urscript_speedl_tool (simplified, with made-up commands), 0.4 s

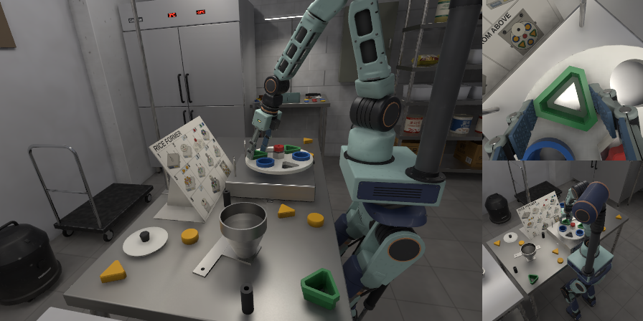R 46 360 963, -26 94 22, 68 1 74, 70. Base. Camera 502, -2 38 92, 100 6 0

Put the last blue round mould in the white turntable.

speedl(in_tool([0.000, -0.002, 0.000, -0.01, 0.00, 0.00]), a=5)
rq_move(103)
set_base([0.000, 0.000, 0.000])
